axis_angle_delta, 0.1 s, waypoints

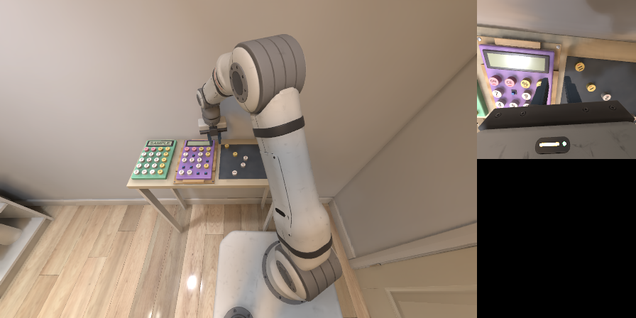R 535 276 65, 1 1 -100, 22 -98 -1, 29. Camera -1 152 628, 62 2 -79, 3 -100 0

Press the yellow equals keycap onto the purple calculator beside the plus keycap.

position: 2.2 -4.8 -2.4; rotation: -0.03 0.01 -1.00 8.8
